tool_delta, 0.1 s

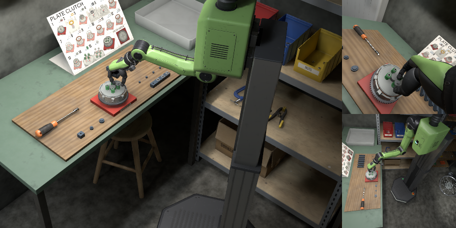R -184 1343 1608, 0 100 0, -93 0 36, 13, tips 14 28 125, 17 66 125, 6 45 77, -10 40 68. Base. Camera 2317, 3 69 73, 100 -4 0

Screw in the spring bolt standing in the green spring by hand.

R500500500500500500492t487507500i513494500m500500499r500500499 B500500500
